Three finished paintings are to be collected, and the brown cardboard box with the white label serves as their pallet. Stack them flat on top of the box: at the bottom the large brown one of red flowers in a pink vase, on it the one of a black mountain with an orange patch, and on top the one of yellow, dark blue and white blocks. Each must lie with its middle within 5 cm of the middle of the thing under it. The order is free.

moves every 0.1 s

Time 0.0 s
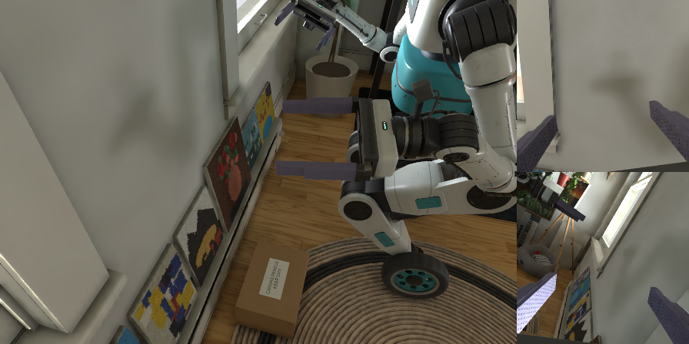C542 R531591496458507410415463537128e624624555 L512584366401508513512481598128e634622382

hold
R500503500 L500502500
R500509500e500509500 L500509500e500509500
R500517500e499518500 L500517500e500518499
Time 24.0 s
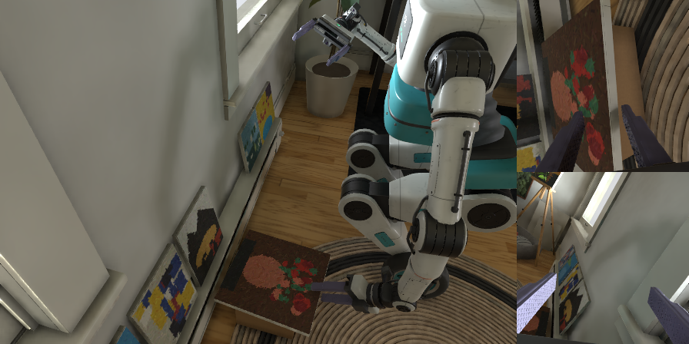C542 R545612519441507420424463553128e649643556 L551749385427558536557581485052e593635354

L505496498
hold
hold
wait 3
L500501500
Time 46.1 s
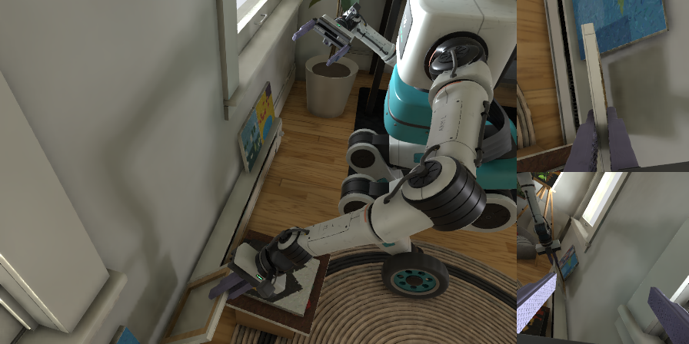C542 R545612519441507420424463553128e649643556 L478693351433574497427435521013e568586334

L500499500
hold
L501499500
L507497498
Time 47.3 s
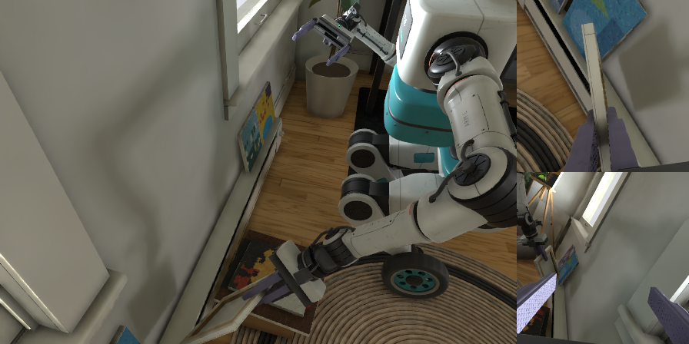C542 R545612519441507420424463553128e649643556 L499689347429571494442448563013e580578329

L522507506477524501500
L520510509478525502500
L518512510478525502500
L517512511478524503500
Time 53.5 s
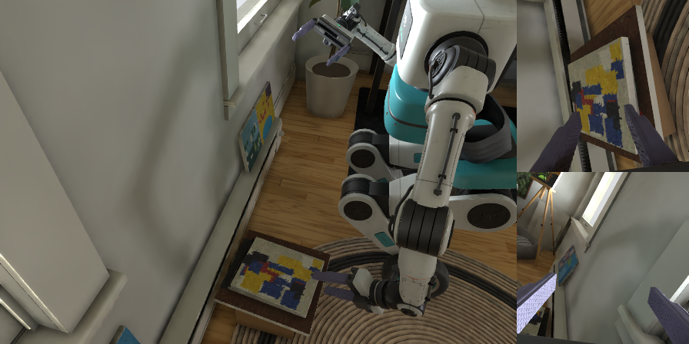C542 R545612519441507420424463553128e649643556 L549725380434558548555581478071e574614342

L504457497501501500540
L503458498501501501537
L502464499
L500470500
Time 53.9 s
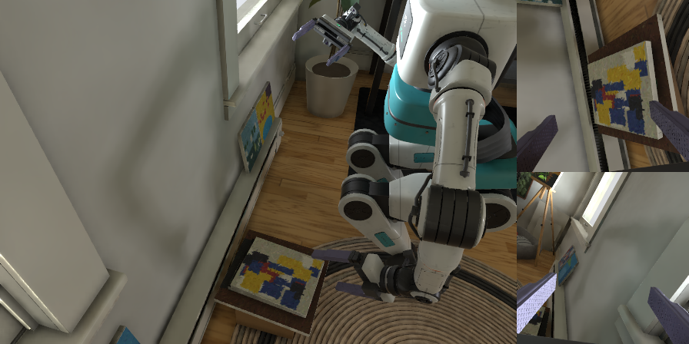C542 R545612519441507420424463553128e649643556 L550707379434558548555581478128e576597334

L500477500
L500483500
L500491500
L500497500500500500500
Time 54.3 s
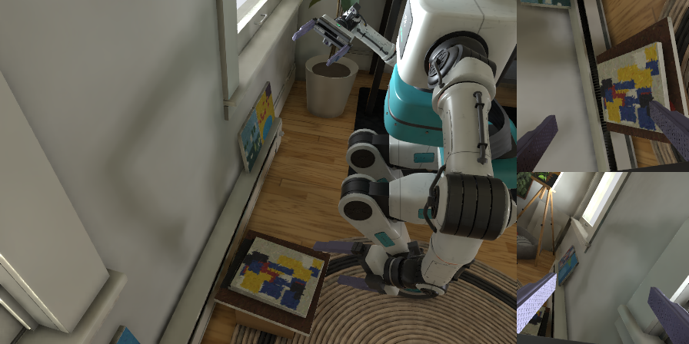C542 R545612519441507420424463553128e649643556 L550700379434557549554581479128e578590331

hold
hold
hold
hold
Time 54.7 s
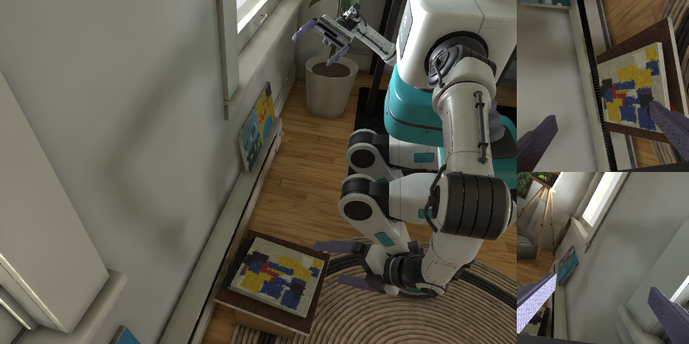C542 R545612519441507420424463553128e649643556 L550700379434557549555581479128e578589331

hold
hold
hold
hold
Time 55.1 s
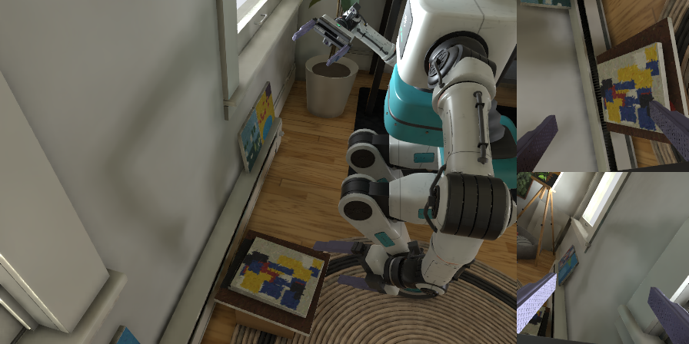C542 R545612519441507420424463553128e649643556 L550700379434557549555581479128e578590331

done
